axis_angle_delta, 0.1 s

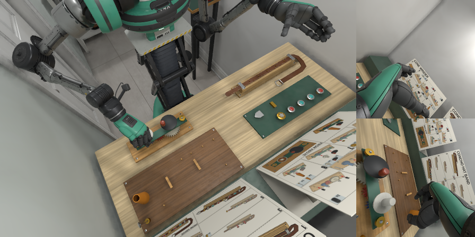R 420 -324 160, 25 -29 -92, 79 62 2, 27, tips 15 17 124, 15 76 125, 6 44 74, -10 40 66, -21 39 59. L 486 260 392, 80 -60 -5, -60 -80 -2, 96, tips 15 12 123, 21 -106 124, 4 -106 125, -13 -107 122, -28 -104 102. Base. Camera 684 -247 770, -40 14 -91, 51 86 -9

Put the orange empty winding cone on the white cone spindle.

right position: 4.1 -3.0 0.2; rotation: 0.07 0.19 -0.98 2.6; gripper: 2.8; thumb: 0.0 -0.1 0.0; index: 0.0 0.0 0.0; middle: 0.0 0.0 0.0; ring: 0.0 0.0 0.0; little: 0.1 -0.1 -0.1
left position: 0.0 0.0 0.0
base: 0.0 0.0 0.0
